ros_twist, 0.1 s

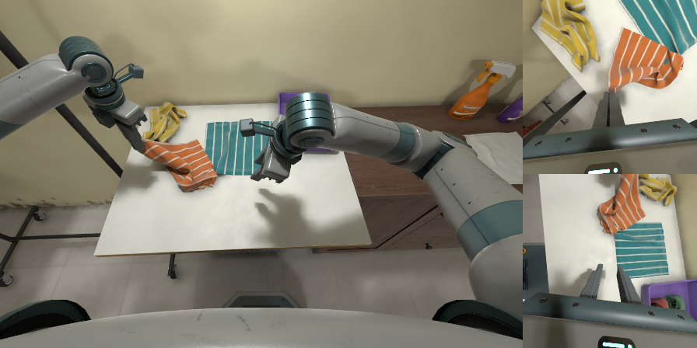R 469 10 956, 27 32 -91, 95 -21 21, 34. L 561 354 942, 5 8 -100, -45 -89 -10, 2. Base. Head 0 56. Camera 126 2 1446, 56 0 -83, 0 -100 0

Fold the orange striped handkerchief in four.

right_twist: {linear: {x: 0.000, y: 0.000, z: 0.000}, angular: {x: 0.00, y: 0.00, z: 0.00}}
right_gripper: {position: 0.034}
left_twist: {linear: {x: -0.107, y: 0.075, z: -0.030}, angular: {x: 0.11, y: -0.09, z: 0.28}}
left_gripper: {position: 0.000}
cmd_vel: {linear: {x: 0.000, y: 0.000}, angular: {z: 0.00}}
head: {pan: 0.00, tilt: 0.00}
